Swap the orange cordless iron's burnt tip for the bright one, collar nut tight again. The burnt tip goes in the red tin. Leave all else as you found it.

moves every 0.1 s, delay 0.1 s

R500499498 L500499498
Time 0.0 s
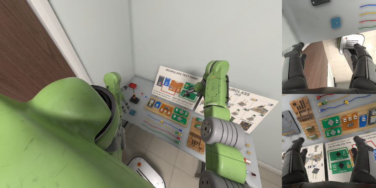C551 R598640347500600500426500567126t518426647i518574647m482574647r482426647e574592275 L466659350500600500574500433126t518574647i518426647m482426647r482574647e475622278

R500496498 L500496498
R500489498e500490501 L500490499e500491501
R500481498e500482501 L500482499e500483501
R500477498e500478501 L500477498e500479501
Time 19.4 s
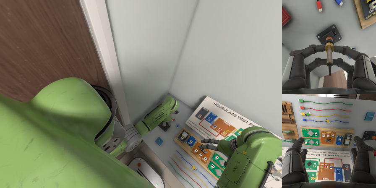C551 R604655268500600500426500567126t518426647i518574647m482574647r482426647e557618213 L551693330500600500524500403014t518515630i518486631m482495626r482506626e491628282

L505500492501445500500t501490495m500506497r500493497
L506500493500441500500t500491495i500516491m500505497r500495497
L508500495500439499500t500492495i500515492m500504497r500496497
L509500497500439499500t500493496i500513493m500503498r500497498
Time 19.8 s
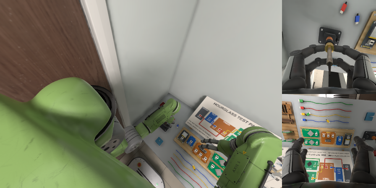C551 R604655269500600500426500567126t518426647i518574647m482574647r482426647e557618214 L553693328500600500586500450014t518515630i518486631m482495627r482506627e491631282

L509500499500440500500m500502499
L509499501500440500500
L508499503500440500500
L507499505500440499500
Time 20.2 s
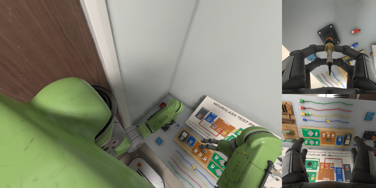C551 R604655269500600500426500567126t518426647i518574647m482574647r482426647e557618214 L557692327500600500594500535014t519516630i518486631m482494627r482506627e494634283

L506499507500439499500
L504500508500439500500
L502500509500440500500
L499499509500439500500
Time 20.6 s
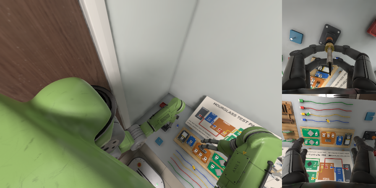C551 R604655268500600500426500567126t518426647i518574647m482574647r482426647e557618213 L560692330500600500532500595014t519516630i518486631m482494627r482506627e497637285

L497499509500439499500
L495500509500440499500
L493500508500440500500
L491500506500440500500
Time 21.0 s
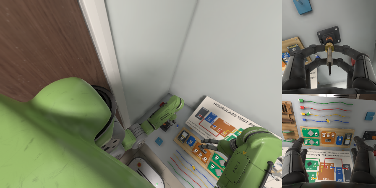C551 R604655268500600500426500567126t518426647i518574647m482574647r482426647e557618213 L559692334500600500446500584014t519516630i518486631m482494627r482506627e498639287

L490500504500439500500
L489500502500439500500
L489499500500439500500
L489500497500439500500
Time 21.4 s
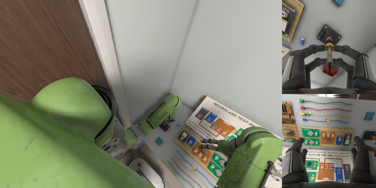C551 R604655268500600500426500567126t518426647i518574647m482574647r482426647e557618213 L556692336500600500401500511014t519516630i518486631m482494627r482506627e497641287

L490500495500441500500
L492500494500449500500
L494500494500459500500t500494497i501510495r500498499
L496500495500471500500t500498500i500504499m500501500r500499500
